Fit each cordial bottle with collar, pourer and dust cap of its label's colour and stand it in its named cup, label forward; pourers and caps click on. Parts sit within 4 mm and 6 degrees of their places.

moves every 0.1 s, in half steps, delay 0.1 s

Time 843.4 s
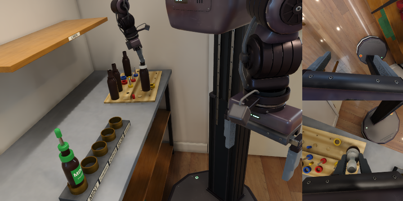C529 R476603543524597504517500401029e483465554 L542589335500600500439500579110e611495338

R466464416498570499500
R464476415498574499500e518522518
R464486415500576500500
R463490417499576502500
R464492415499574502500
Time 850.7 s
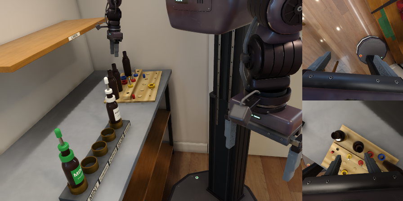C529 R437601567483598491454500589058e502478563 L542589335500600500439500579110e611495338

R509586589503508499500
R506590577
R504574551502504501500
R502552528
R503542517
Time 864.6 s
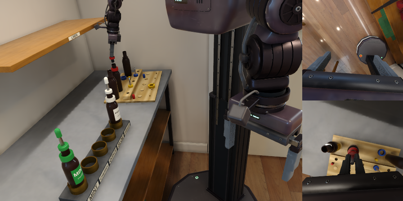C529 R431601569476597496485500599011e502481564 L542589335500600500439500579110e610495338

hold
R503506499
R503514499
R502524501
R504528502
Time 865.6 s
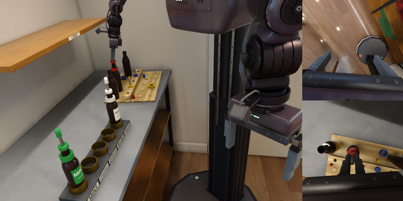C529 R432607569476597496485500599011e500484565 L542589335500600500439500579110e610495338

R503522499
R502524501
R502520501
R504524500
R504528500499500497500
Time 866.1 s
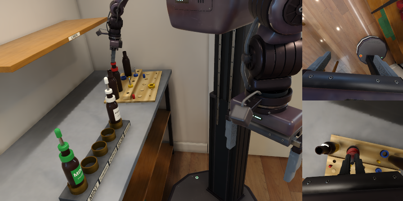C529 R432610569475597497485499599011e498486565 L542589334500600500439500579110e610494338

hold
R502526501
R502516501
R504504500
R504492500
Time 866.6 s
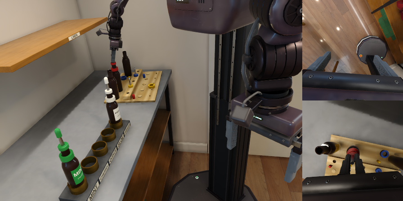C529 R432610569475597497485500599011e498486565 L542589335500600500439500579110e610494338

R503484499
R503484499
hold
hold
R502496501
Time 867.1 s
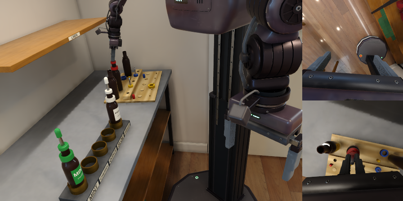C529 R432608568476597496485500599011e499484565 L542589335500600500439500579110e610495338

hold
hold
hold
hold
R503498499
R504504497499500502500
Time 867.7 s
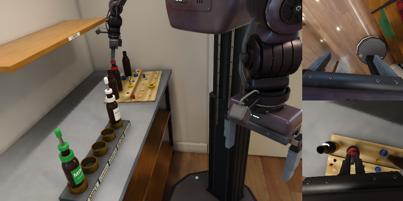C529 R432608569476597496485500599011e499484565 L542589335500600500439500579110e610495338

R503512495499500502520
R502508496501500503500
hold
hold
hold
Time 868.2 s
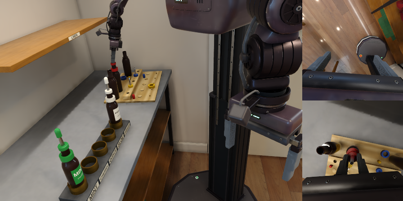C529 R432609568475597496485500599029e499485565 L542589335500600500439500579110e610495338

hold
hold
hold
R502478501
R502456501
R505440498
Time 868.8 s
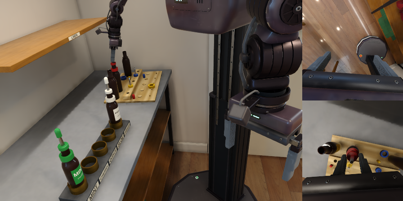C529 R431606568475597497485500599031e500484565 L542589335500600500439500579110e610495338

R510434494498502499494
R523448476501508494500
R542472456501512489500e524480492
R560498434501518485500e515492496
R572522420501524480500e499502502
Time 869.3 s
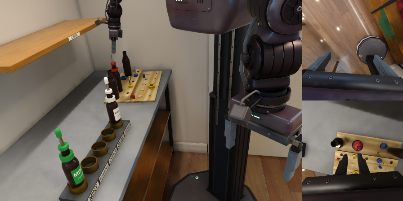C529 R438594561480598498492500600025e507476562 L542589335500600500439500579110e610495338

R571550421499524479500
R563574433498520481500
R549594446498516486500
R538606459498512490500
R527612473499508493500
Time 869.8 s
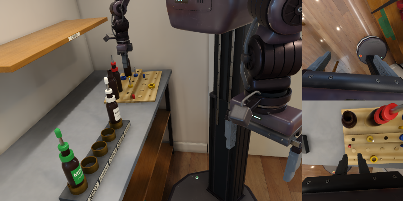C529 R454613542496600500511500599025e498482564 L542589335500600500439500579110e610494338

R518614482500506496500
R513612488e378562466
R508604493498502499500e373556450
R509582496e403554452
R504554497
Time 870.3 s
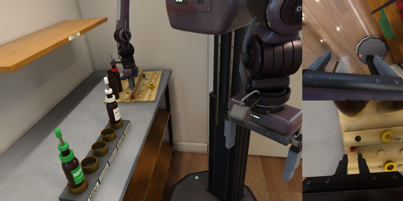C529 R458643538500600500515500599025e468499558 L542589335500600500439500579110e611495338

R504528500
hold
hold
hold
hold
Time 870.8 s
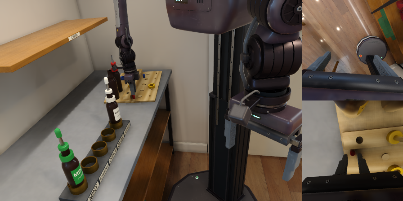C529 R458649538500600500516500599025e461505553 L542589335500600500439500579110e611495338

hold
R500500500
hold
hold
hold
R501512503
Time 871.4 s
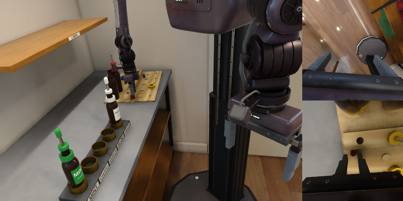C529 R458649538500600500515500599025e461505553 L542589335500600500439500579110e611495338

R503526504
R501526503
R502520501
R504512500
hold
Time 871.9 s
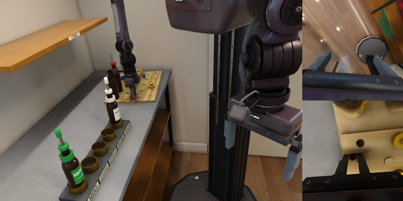C529 R458654538500600500515500599025e457509550 L542589335500600500439500579110e610495338

hold
R500498500500500500476
hold
hold
hold
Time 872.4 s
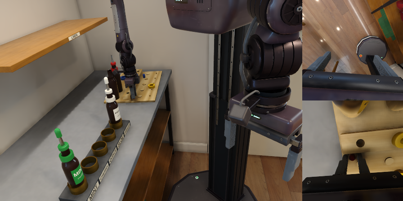C529 R458655538500600500515500599019e456510549 L542589335500600500439500579110e611495338

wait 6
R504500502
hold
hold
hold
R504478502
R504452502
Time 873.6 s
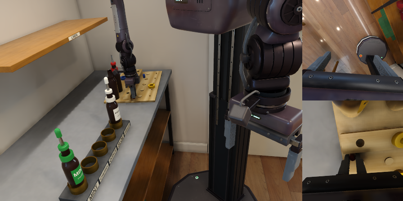C529 R458655538500600500515500599015e456510549 L542589335500600500439500579110e611495338

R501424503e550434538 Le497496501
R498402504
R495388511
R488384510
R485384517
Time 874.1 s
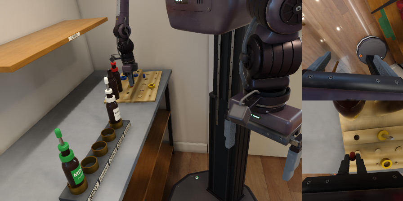C529 R458633539500600500515500599016e472491559 L542589335500600500439500579110e610495338

R480386526e582426505
R473390536e575434497
R463398546e558446491
R452414561e534462490
R442432572e511478492
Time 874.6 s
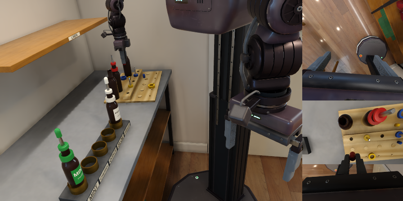C529 R451602547500600500515500599015e492471560 L542589335500600500439500579110e610494338

R436456580e487498496
R436476580
R450496560
R471508539
R488506519
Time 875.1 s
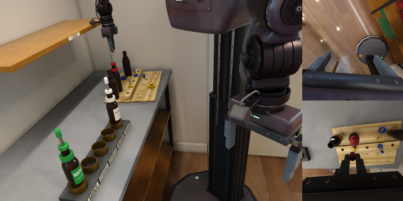C529 R434592566500600499515501599015e489470559 L542589335500600500439500579110e610494338

R500500504
hold
hold
hold
hold
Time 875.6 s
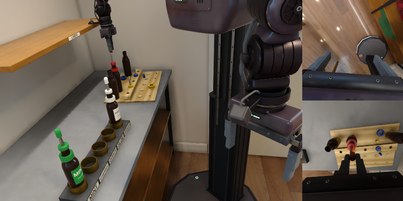C529 R433593569500600500515500599015e488472559 L542589335500600500439500579110e610494338

R501506498
R501512494
R501520494
R501526498
R502526501
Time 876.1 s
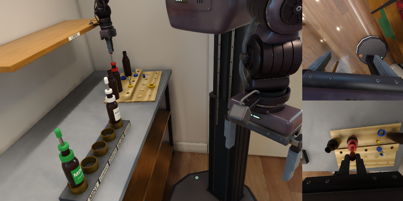C529 R433596568500600500516500599015e486473559 L542589335500600500439500579110e610494338

R504524502
R502520501
R503518499
R503522499
hold
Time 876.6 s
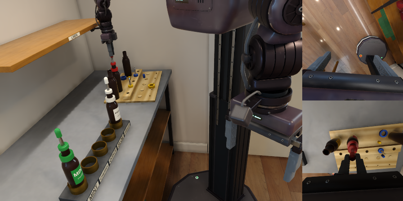C529 R433600567499600500516500599015e484476560 L542589334500600500439500579110e610494338

R501514503
R501504503
R502494501
R502488501
R504486502
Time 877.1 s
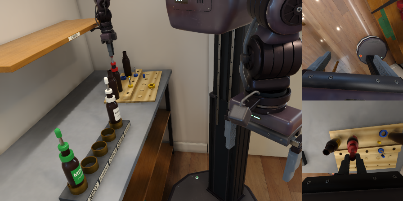C529 R432600568500600500515500599015e485475559 L542589335500600500439500579110e610494338

hold
hold
hold
hold
R501504498
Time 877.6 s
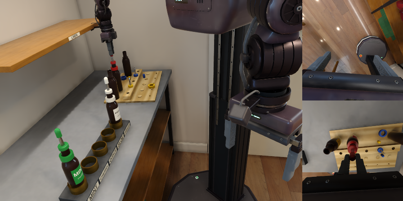C529 R433598568500600500515500599015e485474559 L542589335500600500439500579110e610494338

R501506498500500500535
R501504498
hold
hold
hold
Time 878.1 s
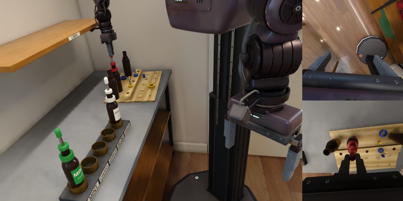C529 R432600567500600500515500599015e484475559 L542589335500600500439500579110e610494338

hold
hold
hold
hold
hold
Re506508505
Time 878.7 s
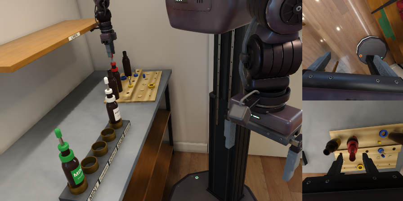C529 R432599567500600500515500599050e484475559 L542589335500600500439500579110e610494338

Re516520513
Re523530516
Re525534517
Re523536516
R502498501e524534514
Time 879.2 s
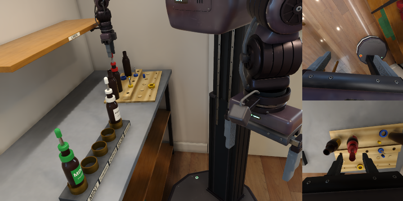C529 R432599567500600500515500599050e489481563 L542589335500600500439500579110e610494338

Re521538513
Re519542512
Re521542511
Re522542509
Re517542506
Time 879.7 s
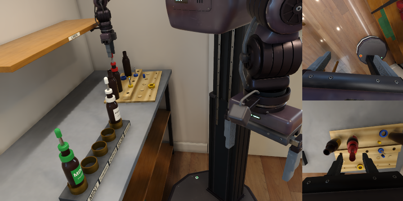C529 R432599567500600500515500599050e496491566 L542589335500600500439500579110e610494338

Re513542504
Re514548503
Re513546502
Re506532501
hold
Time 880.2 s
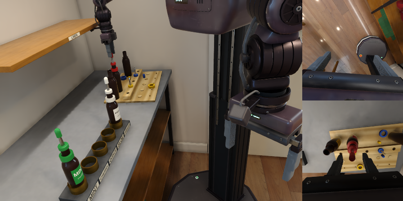C529 R432599567500600500515500599050e501504567 L542589335500600500439500579110e610494338

hold
hold
R501504498503510508500e515496501
R501512498504520515500e529490501
R503518499505530521500
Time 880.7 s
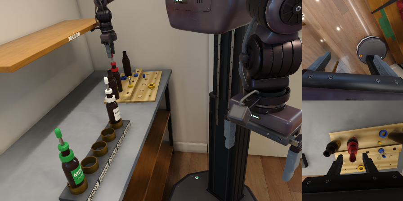C529 R432601567496600501521500598050e502505567 L542589335500600500439500579110e610494338

R502526501508534524500
R500538500509534522500
R500544500508528520500e520516496
R500540500505516512500e500498500
R502532501500506504460e488494501
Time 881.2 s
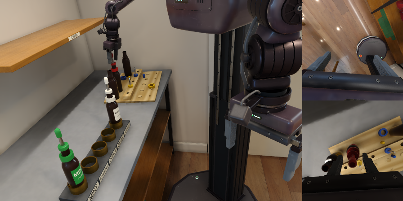C529 R432610567480597512547499588050e511507567 L542589335500600500439500579110e610494338

R501518503499500502460
R502504501500500500460
hold
hold
R502498501500500500461
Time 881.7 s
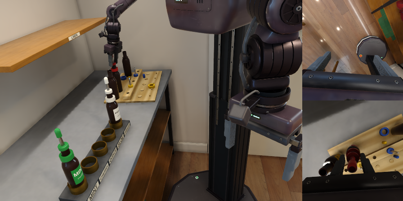C529 R432613567479597512548500588032e510507567 L542589335500600500439500579110e610494338

hold
hold
hold
hold
R504482502
R504460502
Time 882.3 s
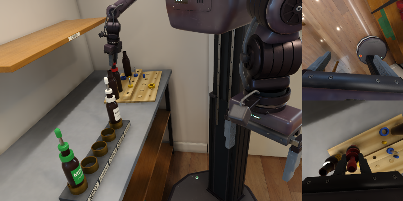C529 R432613567479597512548500588029e509507567 L542589335500600500439500579110e610494338

R503432499
R503410499
R504394497500498500500e530472495
R503388495e527476496
R501386489500494500500e518468496 Le500504500
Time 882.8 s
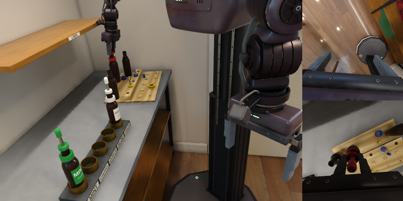C529 R432594567479597512548500588029e515500567 L542589335500600500439500579110e610494338

R499390479500486500500e508444493
R500408464500476500500e509438491
R496426449500466500500e503442490
R494454432500454500500e495460493
R494480419500444500500
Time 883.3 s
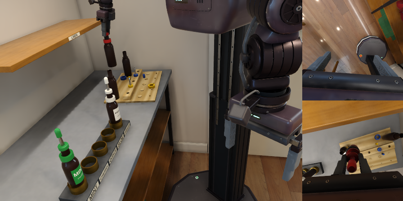C529 R431567559477597508531500595029e518487565 L542589335500600500439500579110e610494338

R493494407499438502500
R489498401499434502500
R488500394498430499500
R488500391498426499500
R487500388500424500500
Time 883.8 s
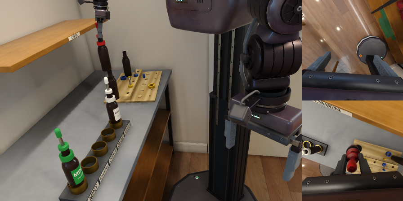C529 R428565533477597494472500596029e511484565 L542589335500600500439500579110e610494338

R488500391500426500500e420512500
R488502391499426502500e410520493
R487502393497426501500e403522487
R487502393498426499500e392530479
R487502393500426500500e385536467
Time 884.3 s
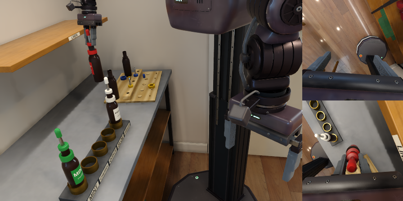C529 R424566503487597480416500554029e488488564 L542589335500600500439500579110e610495338

R487504393499426502500e383550453
R488506398499430502500
R493502429499452502500
R502500465500474500500
R502496483500484500500
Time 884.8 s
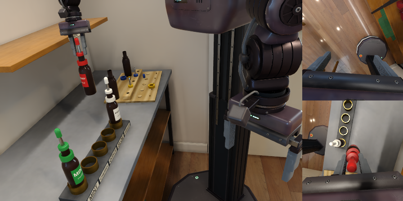C529 R419568476502597476400500493029e460499553 L541589335500600500439500579110e611494338

R503498486500486500500
R501500485499488502500
R498502481499488502500
R497502479498486499500
R499500479499486497500
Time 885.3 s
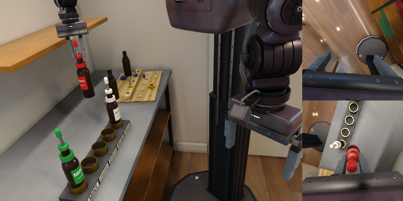C529 R419568471504597476402499480029e455502549 L542589335500600500439500579110e611495338

R500498482500486500500
R500496482501486503500e479502480
R500500473500480500500e471494470 Le497498501
R495504439500456500500e445482435 Le497500501
R491508406500434500500e426474402
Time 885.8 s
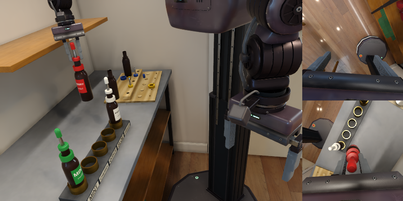C529 R418569464509597477406500465029e449503543 L542589335500600500439500579110e611495338

R491510393499426502500e429464377
R496518391500426500500e442454370 Le496498498
R501518395499426502500e458444360
R506518398499424502500e475440349
R513522402499426502500e489456343
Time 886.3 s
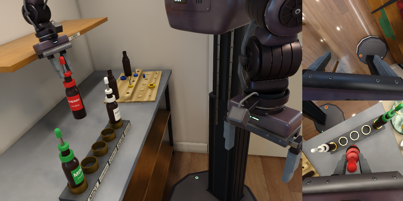C529 R416574436522597488449501414029e432492511 L541589334501600500439500579110e611495339

R519530404499426502500e503482347
R529540407497428501500
R536550415498434499500
R539560439500446500500
R538562461499460502500
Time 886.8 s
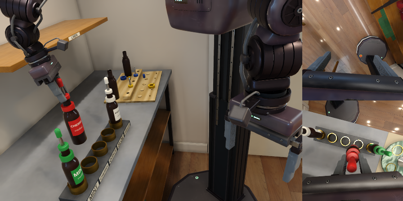C529 R422584410524597504515500401029e434488472 L542589334500600500439500579110e611495339

R523550485497478501500
R510534498498492499500
R502516505500498500500
hold
hold
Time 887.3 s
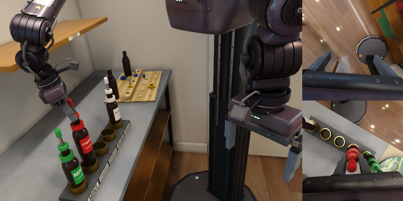C529 R427596404523597509535500406029e436494461 L542589335500600500439500579110e611496339

hold
hold
hold
R501496507
hold
